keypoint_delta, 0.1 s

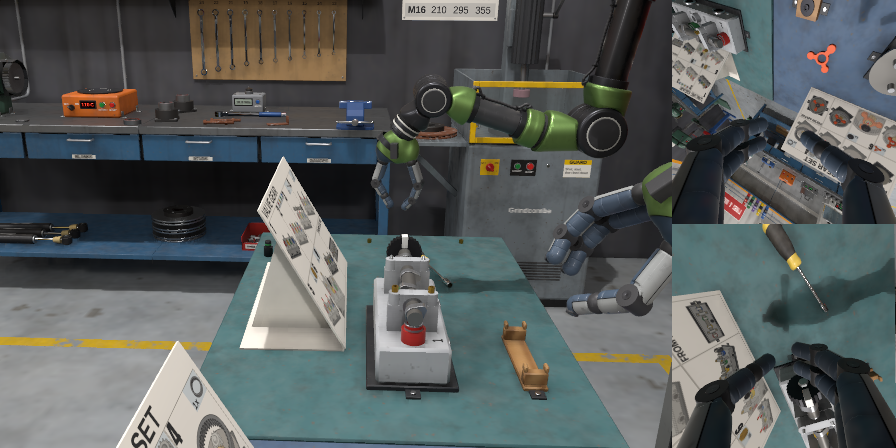R 136 387 1320, 4 100 -2, 96 -5 -27, 18, tips 0 -18 146, 12 17 146, -12 17 147. L 218 227 533, -60 72 36, -4 42 -91, 36, tips 0 27 145, 12 -26 146, -12 -26 146. Base. Camera 585, 0 32 95, 100 -1 0

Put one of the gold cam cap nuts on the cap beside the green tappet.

R494522561495500511498500495t500501499i500500500m500500500 L500500500500502496500498504t500500500i500500500m500500500 B500500500
